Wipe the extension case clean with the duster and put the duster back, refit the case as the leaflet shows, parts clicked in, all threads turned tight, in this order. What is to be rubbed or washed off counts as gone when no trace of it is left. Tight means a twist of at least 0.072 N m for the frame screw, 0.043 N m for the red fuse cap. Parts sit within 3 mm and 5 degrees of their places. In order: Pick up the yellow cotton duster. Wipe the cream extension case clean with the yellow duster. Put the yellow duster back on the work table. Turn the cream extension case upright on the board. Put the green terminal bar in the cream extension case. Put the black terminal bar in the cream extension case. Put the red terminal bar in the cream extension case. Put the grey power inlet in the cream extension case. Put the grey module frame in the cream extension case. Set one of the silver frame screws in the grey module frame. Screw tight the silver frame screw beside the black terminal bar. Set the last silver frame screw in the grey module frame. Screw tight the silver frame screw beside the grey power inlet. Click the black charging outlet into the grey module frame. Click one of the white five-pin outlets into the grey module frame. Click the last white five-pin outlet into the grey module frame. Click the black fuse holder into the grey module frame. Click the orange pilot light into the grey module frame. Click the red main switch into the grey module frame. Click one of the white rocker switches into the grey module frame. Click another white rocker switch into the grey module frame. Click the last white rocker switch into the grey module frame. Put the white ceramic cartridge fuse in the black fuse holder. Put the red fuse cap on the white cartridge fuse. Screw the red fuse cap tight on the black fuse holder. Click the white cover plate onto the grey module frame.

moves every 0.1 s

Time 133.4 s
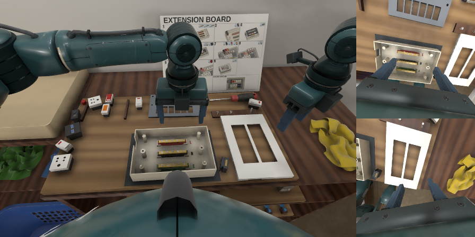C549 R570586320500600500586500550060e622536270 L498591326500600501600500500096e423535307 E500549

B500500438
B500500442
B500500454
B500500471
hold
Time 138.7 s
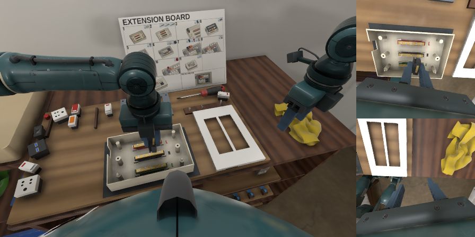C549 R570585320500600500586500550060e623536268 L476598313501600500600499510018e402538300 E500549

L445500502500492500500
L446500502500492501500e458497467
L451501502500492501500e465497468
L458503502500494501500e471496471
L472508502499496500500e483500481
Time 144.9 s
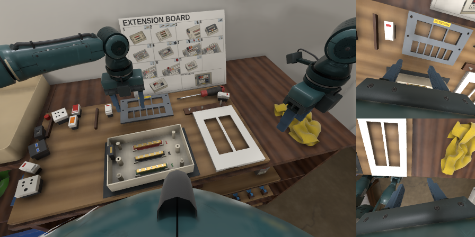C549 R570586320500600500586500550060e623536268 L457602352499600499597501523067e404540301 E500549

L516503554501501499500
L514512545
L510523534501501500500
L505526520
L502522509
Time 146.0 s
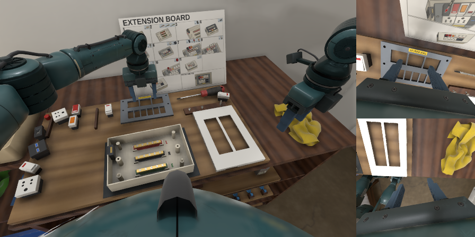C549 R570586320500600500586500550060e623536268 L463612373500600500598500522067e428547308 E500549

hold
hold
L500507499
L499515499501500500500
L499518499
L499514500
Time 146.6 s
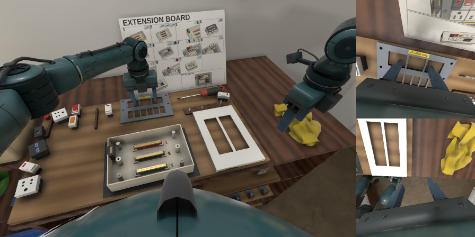C549 R570586320500600500586500550060e623536268 L463618373500600501598500522067e428549307 E500549

L500508500
hold
hold
L500500500500500500460
L500500500500500500460
L500500500500500500460
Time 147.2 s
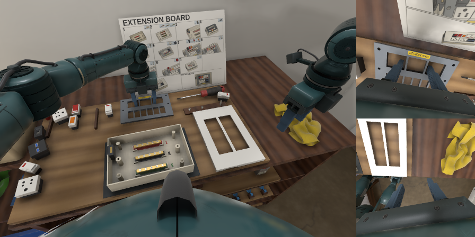C549 R570586320500600500586500550060e623536268 L463619373500600501598500522057e428550307 E500549

L500500500500500500460
L500500500500500500490
L500500500500500500490
L500500500500500500490
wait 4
L500490500e498490502
L500480500e495486502
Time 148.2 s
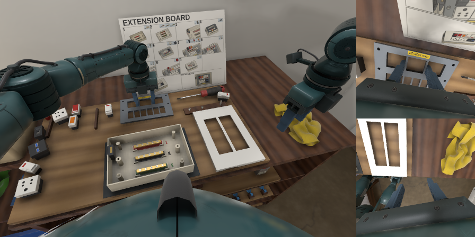C549 R570586320500600500586500550060e623536268 L463618373500600501598500522051e428549307 E500549

L500467499
L501463495499502500500
L502468491500510500500
L503480486500519500500
L503490483500526500500
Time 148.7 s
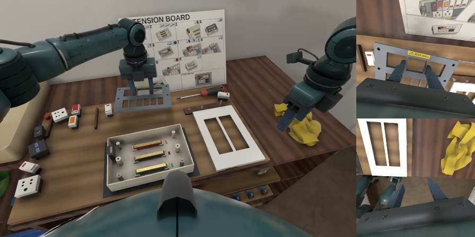C549 R570586320500600500586500550060e623536268 L463603369500600501600500508051e421542307 E500549

L503495481499529500500
L504498479499531500500e486496496
L504500477499531500500e486495496
L504500477500531499500
L504500477500530499500
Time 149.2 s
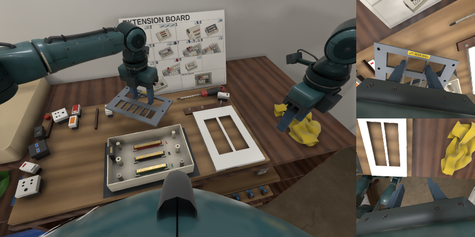C549 R570586320500600500586500550060e623536268 L465602358500600501589500455051e413540305 E500549

L505499478499531500500
L505500477499531500500
L504500477500531500500
L504500477500530500500
L504499478499530500500e493497497
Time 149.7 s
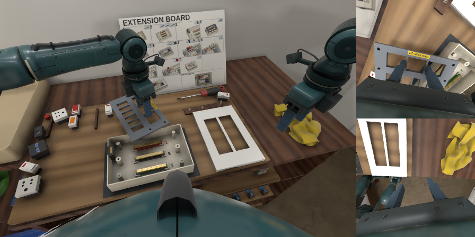C549 R570586320500600500586500550060e623536268 L468602347500600501552500414051e408541303 E500549

L505500478499531500500e493495497
L504500478500531500500
L504500477500531500500
L504499477500531499500
L504500477500530499500
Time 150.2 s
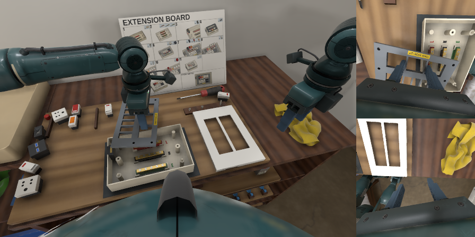C549 R570586320500600500586500550060e623536268 L470602335500600500498500400051e404539301 E500549

L505500478500530500500
L505500478499531500500
L504500477499531500500e498496499
L504499477500531500500
L504499477500530500500
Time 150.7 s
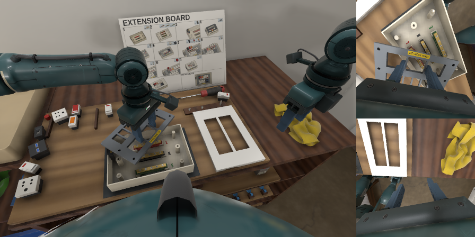C549 R570586320500600500586500550060e623536268 L473602323500600500445500416051e402539300 E500549

L504500477500530500500
L504500478500531500500
L504500478500531500500
L504501479499531500500
L504504481499529499500
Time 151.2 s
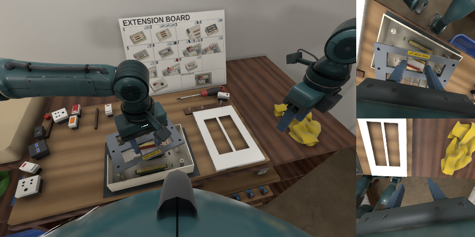C549 R570586320500600500586500550060e623536268 L475602312500600500409500458051e402539300 E500549

L503509487500519499500
L502512492
L501509497500501500500
hold
hold
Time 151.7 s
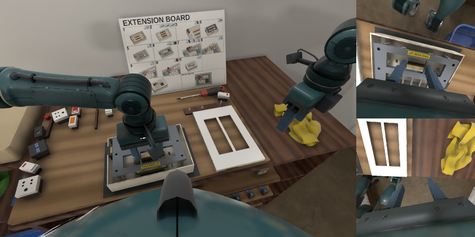C549 R570586320500600500586500550060e623536268 L476606308500600499403500474051e402542300 E500549

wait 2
L500501499
L500503499501501501500
L500505499e501499501
L500506499e502499501
L500506500501500500500
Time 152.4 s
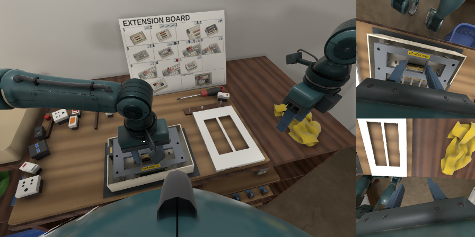C549 R570586320500600500586500550060e623536268 L476609307499600500403500475051e403542300 E500549

L500506500
L500505500
L500506500
L500505500
L500500500
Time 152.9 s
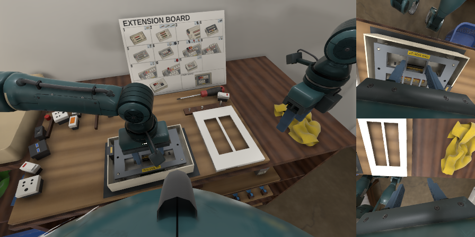C549 R570586320500600500586500550060e623537268 L476610307499600501403500475051e403543300 E500549

hold
hold
hold
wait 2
L500500500500500500510
L500500500500500500507
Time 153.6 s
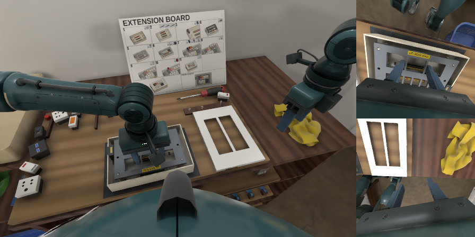C549 R570586320500600500586500550060e623536268 L476610307499600501403500475060e403543300 E500549

hold
hold
L500499500
L500494500
L500487500
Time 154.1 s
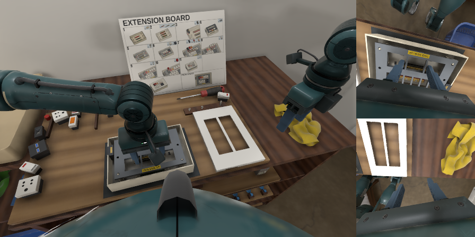C549 R570586320500600500586500550060e623536268 L476609307500600501403500475058e403542300 E500549

L499478500
L499472500
L500469501
L500470500
L500476500
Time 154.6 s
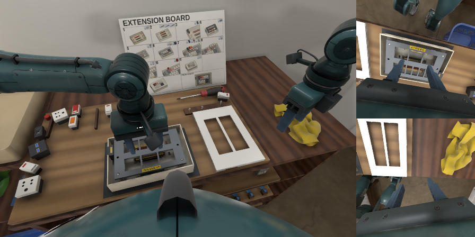C549 R570586320500600500586500550060e623536268 L476594307500600501403500475058e402536300 E500549

L500484500
L500492500
hold
hold
hold
B500500504
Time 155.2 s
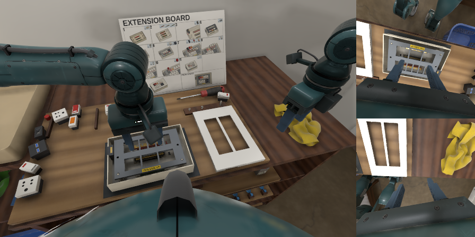C549 R570586320500600500586500550060e623536268 L476591307500600501403500475058e402533300 E500549

B500500517
B500500535
B500500551
B500500560
B500500561
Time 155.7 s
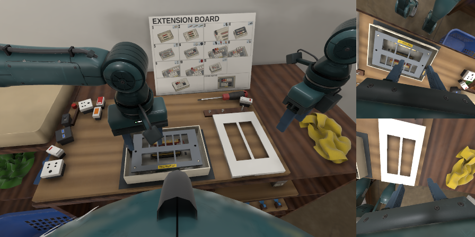C549 R570586320500600500586500550060e624536265 L476591307500600501403500475058e404533302 E500549

B500500553
B500500539
B500500520
hold
hold
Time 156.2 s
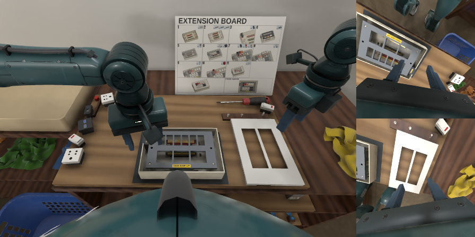C549 R570586320500600500586500550060e623536268 L476591307500600501403500475058e402534300 E500549

hold
hold
R497502504500492500463 L491499502500495500500
R494505508500483500500 L482498504500488500500
R490508511500476500500 L469497507500480500500
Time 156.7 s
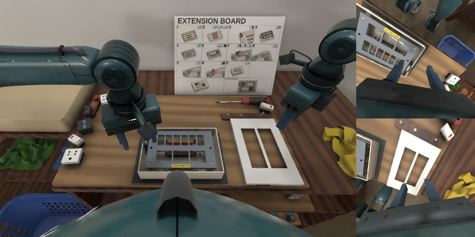C549 R568587322500600500578500563040e622537269 L471590308500600501407500465058e399533298 E500549

R489509513500472500500 L461497509500475500500
R489509514500471500500 L456497510500472500500
R489509514500471500500 L454496511500471500500
R489509514500471500500 L453496511500470500500
R489509514500470500500 L453496511500470500500
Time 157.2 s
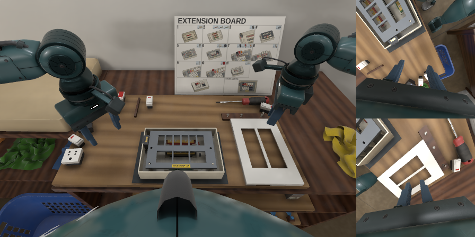C549 R562592329500600500535500594023e618539277 L448589313500600501436501423058e381534283 E500549

R489509513500470500500e489501514 L454496511499470500500e476498468
R489509513500470500500e489500514 L454496511499470500500e478496469
R489509514500471500500 L456496510500472500500
R489510514500471500500 L460496509500474501500
R489509514500470500500 L469497507500480501500
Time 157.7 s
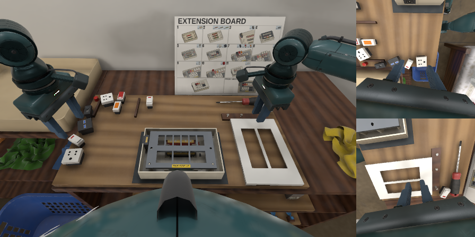C549 R557597337500600500483500598023e612541284 L425587318500600500482500402058e371533268 E500549

R489509514500470500500 L479498505500487500500
R489509514500471500500 L490499503500493500500
R489509513500471500500 L497500501
R489509514500470501500
R489509514500470501500
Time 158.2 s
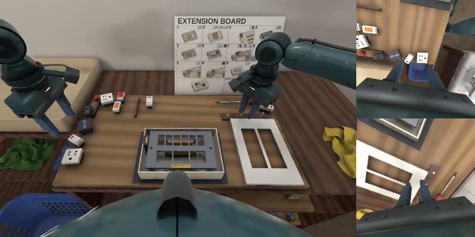C549 R551602344500600500435500576023e605543291 L421586319500600500491500400058e369533265 E500549

R489509514500471500500e486499512
R489509514500471500500
R489508514500470500500
R489509513500470500500
R489509513500470500500
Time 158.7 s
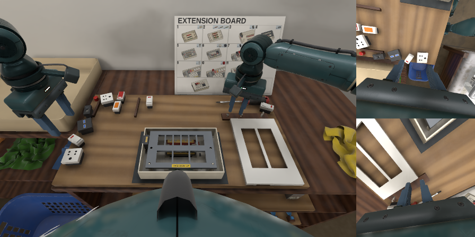C549 R545606351500600499405501532023e597544297 L421586319500600500490500400058e369533265 E500549

R490509513500472500500
R491508512501476501500
R493506509501482501500
R496503505500490500500
hold
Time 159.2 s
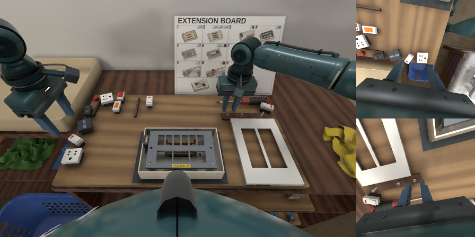C549 R541609356500600500400500500023e591546300 L421586319500600500490500400058e369533265 E500549

hold
hold
hold
R501506499501499500500
R502513498
R502516498
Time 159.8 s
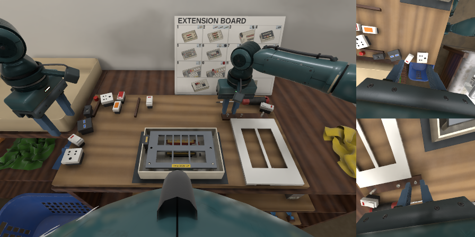C549 R542613355500600500400500499023e592547300 L421586319500600500490500400058e369533265 E500549

R501513500
hold
R500503500
hold
R500500500500500500477
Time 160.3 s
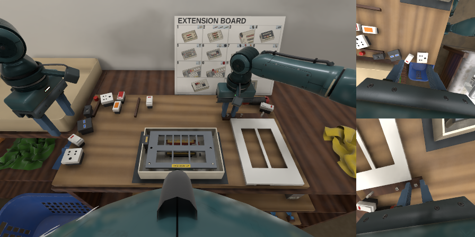C549 R542615355500600500400500499022e591549299 L421586319500600500490500400058e369533265 E500549

hold
hold
hold
hold
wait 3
R500491500
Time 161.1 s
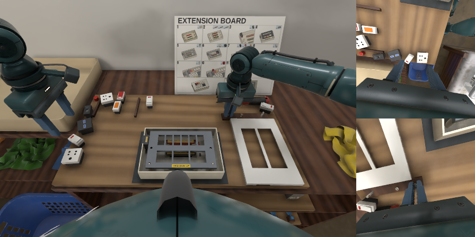C549 R542615355500600500400500499008e591549299 L421586319500600500490500400058e369533265 E500549

R500480500
R499467499e504483500
R497461494500499500500e506480499
R490467481500490500500e507483498
R482480467499480500500
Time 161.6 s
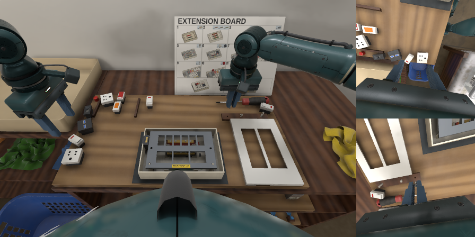C549 R540600352500600501400500494008e594542299 L421586319500600500490500400058e369533265 E500549

R476491458499473501500
R473497453499471501500
R472500450500471500500
R473500451500472500500
R475501454499474501500e495500503
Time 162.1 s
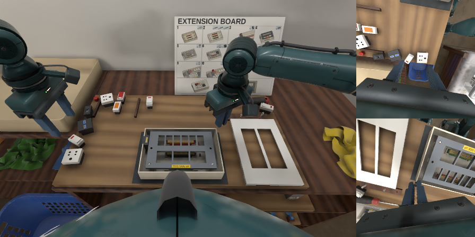C549 R527598328500600501415501447008e596542298 L421587319500600500490500400058e369534265 E500549

R478503461499477501500e494499504
R485508474499484500500
R492512487
R497509496500498500500
hold
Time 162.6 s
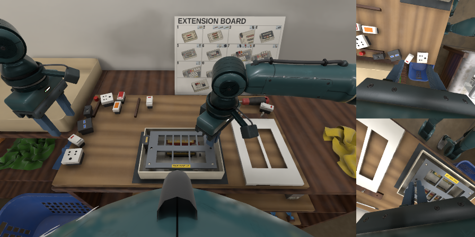C549 R520602316500600500430500428008e594543299 L421586319500600500490500400058e369533265 E500549

R500500500500500501500
hold
hold
R500501499
R501503497
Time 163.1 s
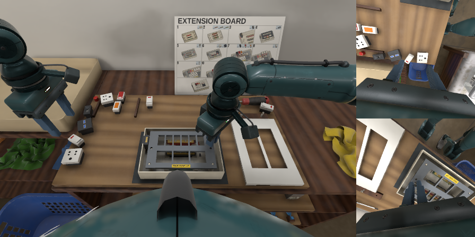C549 R520602316499600500430499428008e594543299 L421586319500600500490500400058e369533265 E500549

R501504496
R501505497
R500505499
R500506500
R500506501
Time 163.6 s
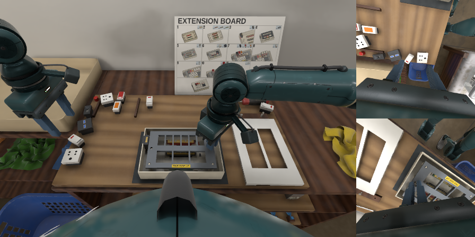C549 R521604315499600500430499428008e594544299 L421586319500600500490500400058e369533265 E500549

R500506500
R500506500
R500506500
R500506500
R500505500
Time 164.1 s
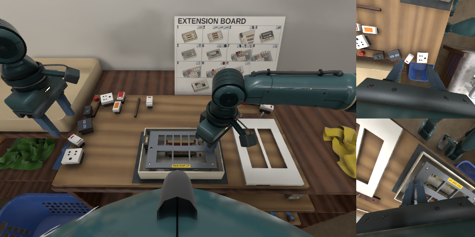C549 R521607315499600500430500428008e594546299 L421586319500600500490500400058e369533265 E500549

R500500500
hold
hold
hold
hold
hold
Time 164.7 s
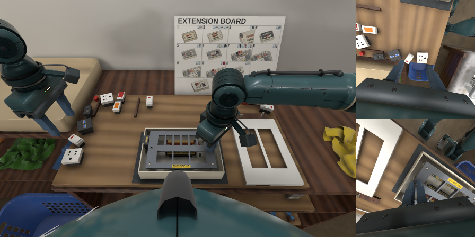C549 R521607315499600500430499428008e594546298 L421586319500600500490500400058e369533265 E500549

R500500500499513500500
R500500500499529500500
R500500500499543500500
R500500500500551500500
R500500500499556500500
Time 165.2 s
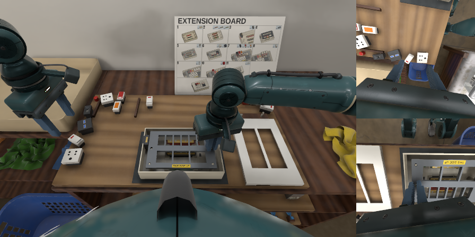C549 R521607315499600500401499485008e594548298 L421586319500600500490500400058e369533265 E500549

R500500500499557500500e501503499
R500500500499557499500
R500500500499556499500
R500500500499556499500
R500500500500557499500
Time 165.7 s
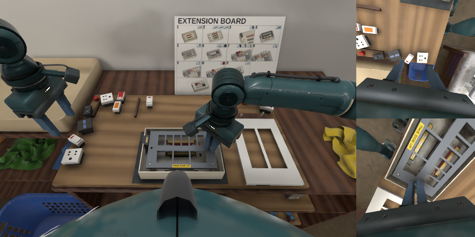C549 R520607315499600500435500576008e594551297 L421586319500600500490500400058e369533265 E500549

R500500500499557499500
R500500500499557500500e500504499
R500500500499557500500
R501500500499557499500
R500500500499557500500
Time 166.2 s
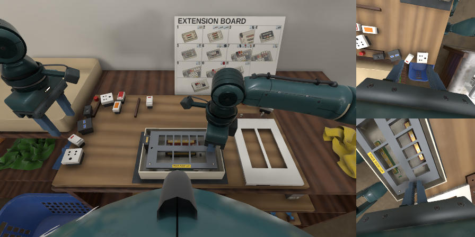C549 R521607315499600499531501595008e594554297 L421586319500600500490500400058e369533265 E500549

R500500500499557500500
R500501499499557500500e500506498
R500501499499556500500
R500501499499556500500
R500501500499557500500
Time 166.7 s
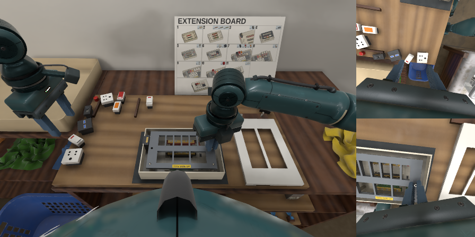C549 R521607315499600500597501523008e594558296 L421586319500600500490500400058e369533265 E500549

R500501499499557500500
R500501499499557500500e499507498
R500501499499557500500
R500501500499557499500
R499501500499556499500
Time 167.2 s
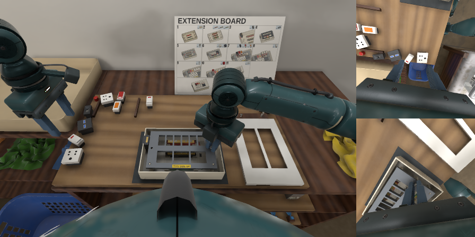C549 R521607315499600499571500429008e593562294 L421586319500600500490500400058e369533265 E500549

R499501500499555500500e498508498
R499501500500548500500
R500501500500536500500
R500501500500508500500
R500501500500481500510
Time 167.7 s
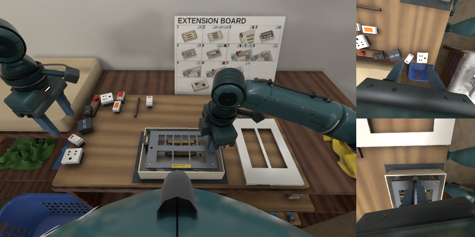C549 R521607315499600500526500403008e592565294 L421586319500600500490500400058e369533265 E500549

R499501501501459500508
R500500501501447501500
R500499500500442501500e503488503
R500499500500441500500
R499500500501442500500
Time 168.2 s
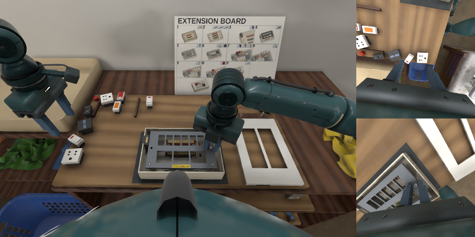C549 R521607315499600500594501465016e593561295 L421586319500600500490500400058e369533265 E500549

R500500500501442500500
R500500500500442500500
R500500500500441500500
R500500500500441500500e502488503
R500499500501442501500
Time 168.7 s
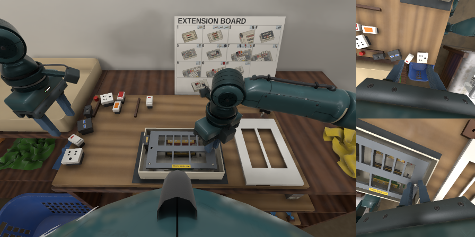C549 R521607315499600500577501564016e594556296 L421586319500600500490500400058e369533265 E500549

R500500500501442501500
R500501499500441500500
R500500500500441500500
R500499500501442500500
R500500500501442500500
